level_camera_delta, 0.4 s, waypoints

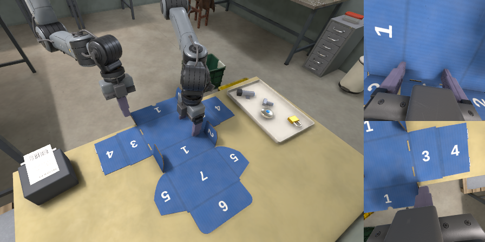R -173 482 444, 14 96 -24, -86 -1 -51, 0. L 49 541 446, 0 100 0, -51 0 86, 81. Base. Camera 555, 3 76 65, 100 -4 0

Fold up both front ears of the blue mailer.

R536515523500500500500 L499509502499499500499 B500500500
